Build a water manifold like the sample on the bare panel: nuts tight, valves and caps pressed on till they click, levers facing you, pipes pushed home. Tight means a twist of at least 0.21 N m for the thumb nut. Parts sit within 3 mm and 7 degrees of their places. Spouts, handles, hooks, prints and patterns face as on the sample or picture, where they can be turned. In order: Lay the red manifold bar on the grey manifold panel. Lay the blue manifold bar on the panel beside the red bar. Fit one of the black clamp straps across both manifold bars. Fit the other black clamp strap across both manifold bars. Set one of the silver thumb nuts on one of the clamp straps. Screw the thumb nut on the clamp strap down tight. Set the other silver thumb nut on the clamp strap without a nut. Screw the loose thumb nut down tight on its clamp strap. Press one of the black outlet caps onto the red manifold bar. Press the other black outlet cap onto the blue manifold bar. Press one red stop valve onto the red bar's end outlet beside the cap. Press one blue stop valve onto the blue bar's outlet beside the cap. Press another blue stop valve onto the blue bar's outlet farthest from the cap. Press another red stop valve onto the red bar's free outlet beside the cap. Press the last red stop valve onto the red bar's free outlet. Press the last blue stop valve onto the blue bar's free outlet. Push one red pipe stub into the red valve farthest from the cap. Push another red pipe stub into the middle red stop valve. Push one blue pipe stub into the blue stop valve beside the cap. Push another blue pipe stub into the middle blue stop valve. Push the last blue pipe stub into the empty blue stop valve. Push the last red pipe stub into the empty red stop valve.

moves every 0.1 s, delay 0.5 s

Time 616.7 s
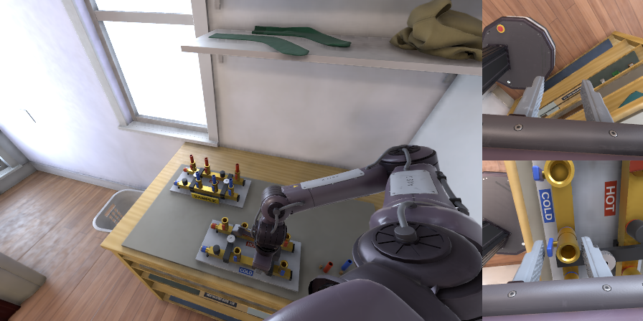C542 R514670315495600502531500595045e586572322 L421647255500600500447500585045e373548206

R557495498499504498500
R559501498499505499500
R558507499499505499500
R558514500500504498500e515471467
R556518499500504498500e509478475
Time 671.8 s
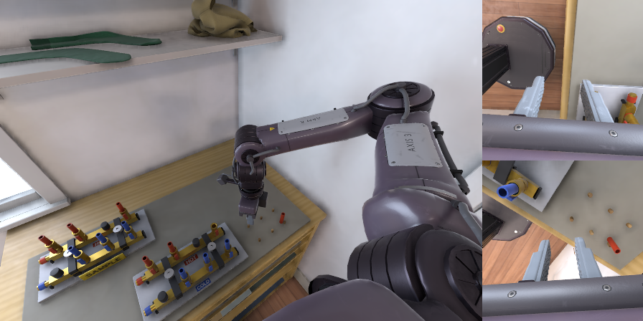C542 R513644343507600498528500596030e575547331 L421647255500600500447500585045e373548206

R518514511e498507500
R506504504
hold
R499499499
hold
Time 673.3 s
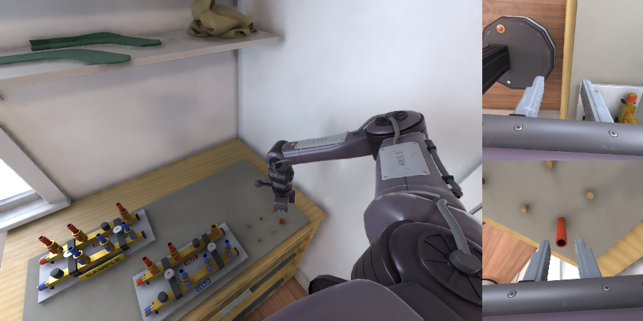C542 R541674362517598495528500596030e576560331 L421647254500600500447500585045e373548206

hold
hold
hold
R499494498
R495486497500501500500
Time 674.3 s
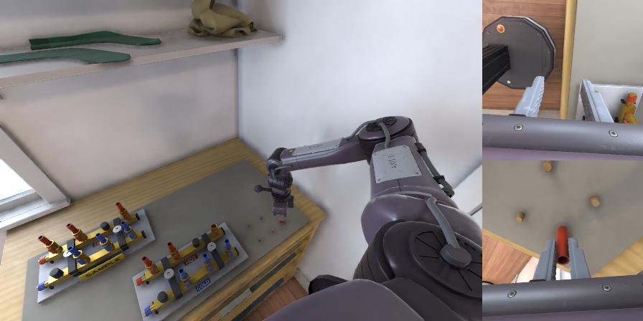C542 R540676362516599496528500596014e575560331 L421647254500600500447500585045e373548206

R443460483503517497500e446461512
R444473483504517497500e441472508
R445486482504517497500e439483503
R444495483504517498500e438493499
R446501484504516498500e441503495
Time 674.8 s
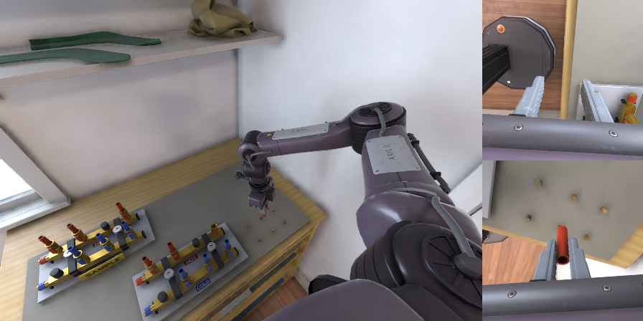C542 R515653355520598496552493585014e562551336 L421648254500600500447500585045e373548206

R454509486503514498500e449512493
R464516488503511499500
R480517493502506500500
R495513498
R502506500
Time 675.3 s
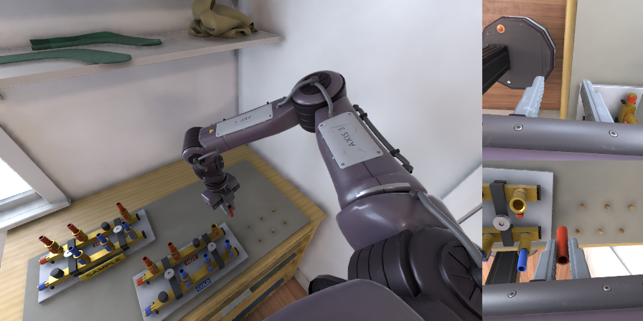C542 R484646347525597496575483564014e531542338 L421647254500600500447500585045e374548206

hold
hold
hold
R500502500
R500504500
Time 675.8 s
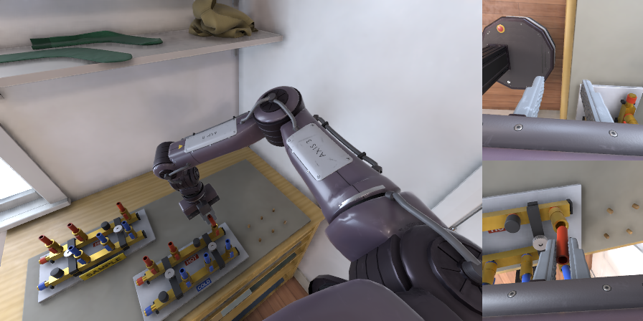C542 R474653344526597496581481555014e519548336 L421647254500600500447500585045e374548206

R501506499
R502507499
R500506498499500501500
R499504498499500502500
R499504498497500505500
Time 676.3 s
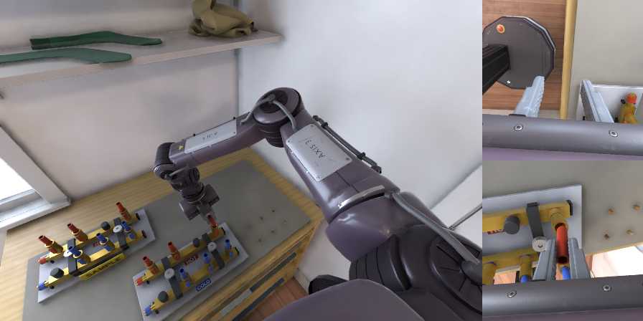C542 R473654344525597496581481555014e519549336 L421647254500600500447500585045e374548206

R499505498495500507500
R500506499493500509500
R501508499493500509500
R502510500495499508500
R502513500496499506500
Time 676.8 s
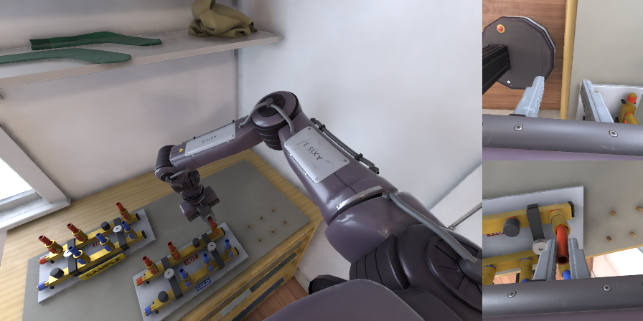C542 R473655344522597494582484555014e519550336 L421647255500600500447500585045e373548207

R502517500
R501517499
R501520499
R501520499
R501517498
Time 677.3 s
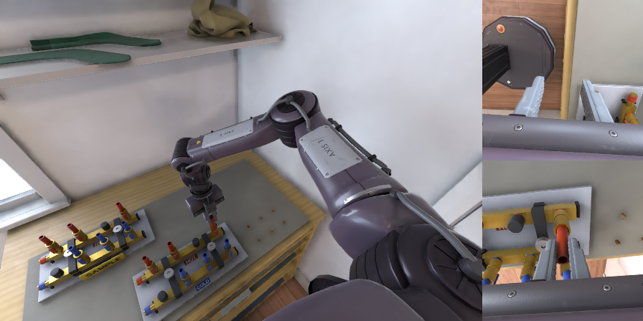C542 R474657345511598486583498556014e528552339 L421647255500600500447500585045e373548207

R501515498500500501500
hold
hold
R501511499
R501506499
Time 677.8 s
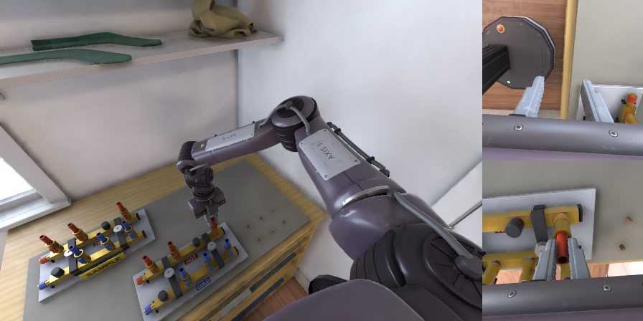C542 R474660346511598486583499556014e528554339 L420647255500600501447500585045e373548208

R501502499
R500498499
R500497499
hold
hold
hold
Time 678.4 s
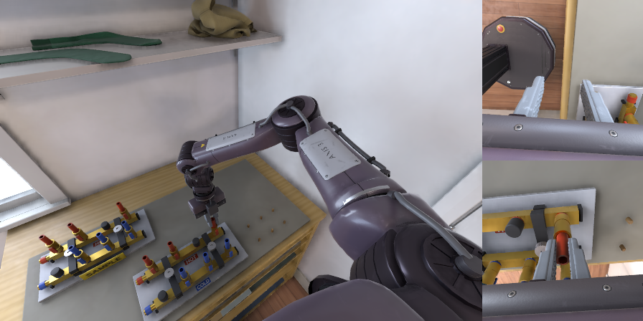C542 R474660345511598485583499556014e529554339 L421647255500600500447500585045e373548207

R500498500
R500499500500500501512e496496500
Re497498500
hold
hold
hold
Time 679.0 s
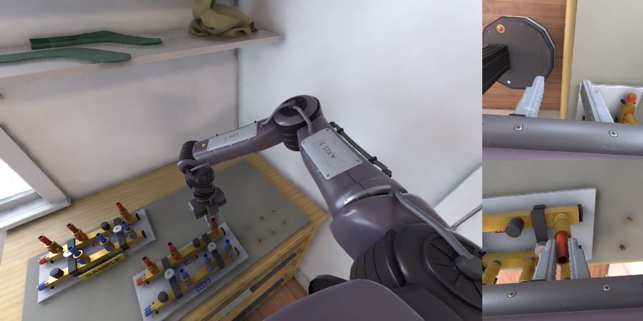C542 R474660344511598485583499556014e530553338 L421647254500600500447500585045e374548206

hold
R502499499
R502494499
R502487499
R503473499501500500500
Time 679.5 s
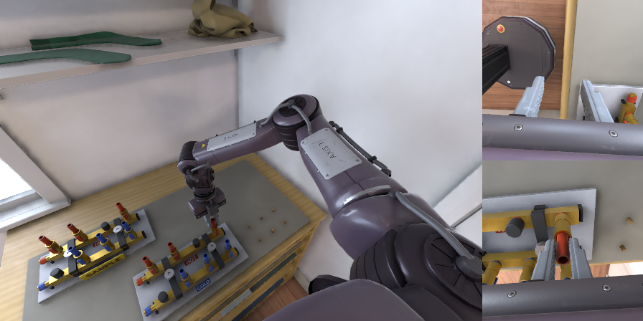C542 R474660345510598485583500556026e529553338 L421647254500600500447500585045e374548206

R506462502
R520461511503500502500e526476500
R535468519506500504500
R545481525507500505500
R547493527507500506500
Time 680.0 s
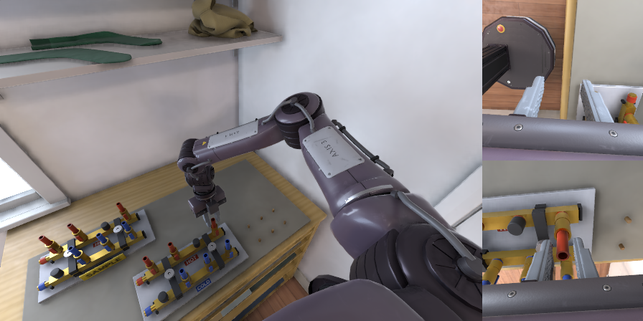C542 R475656345510598486583500556026e532550338 L421647254500600500447500585045e374548206

R536500521506500504500
R520500512504500502500
R507499504
hold
hold
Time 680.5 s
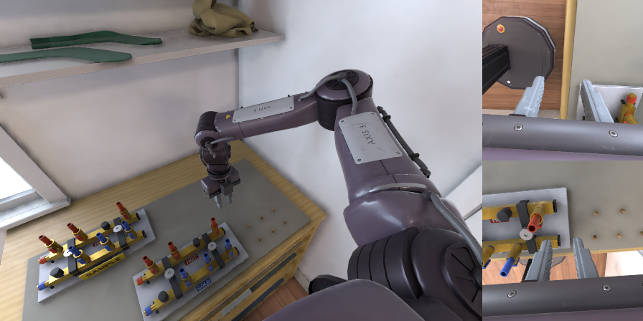C542 R493639356502600497583500556026e557541337 L421647254500600500447500585045e373548206

hold
hold
hold
R501500499
hold
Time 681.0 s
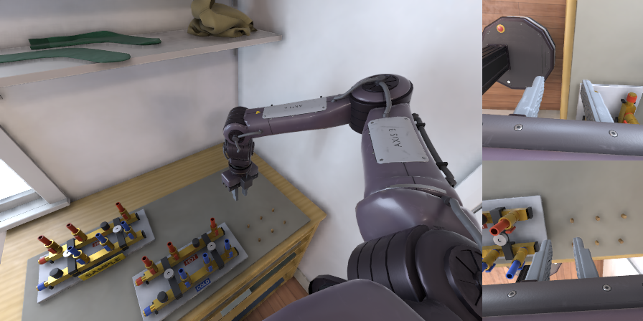C542 R498639359500600500583500556026e563542335 L421647254500600500447500585045e374548206

hold
R501499499
hold
hold
hold
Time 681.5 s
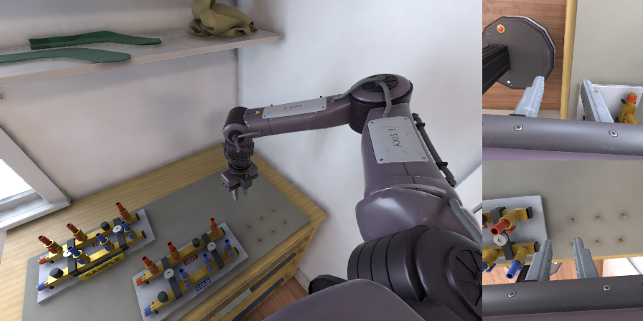C542 R498639359500600500583500556026e563542335 L421647254500600500447500585045e373548206

hold
hold
hold
hold
hold
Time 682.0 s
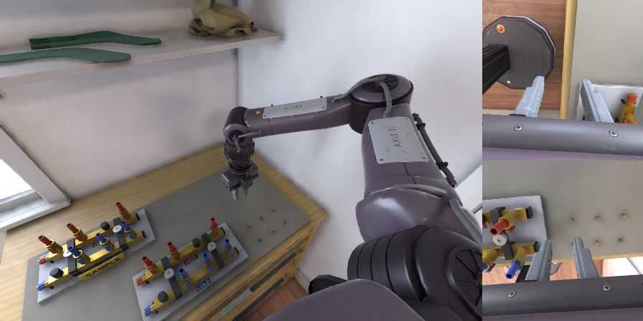C542 R498639359500600500583500556026e563542335 L421647254500600500447500585045e373548206

hold
hold
hold
hold
hold
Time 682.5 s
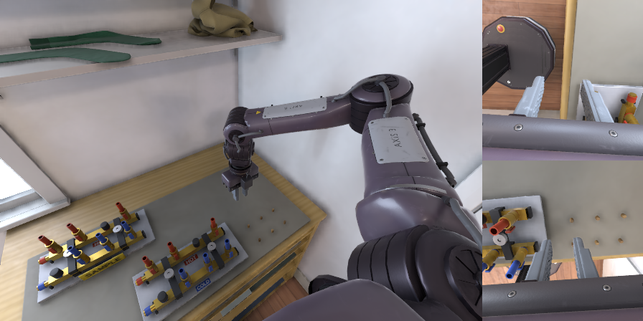C542 R498639359500600500583500556026e563542335 L421647254500600500447500585045e373548206

done
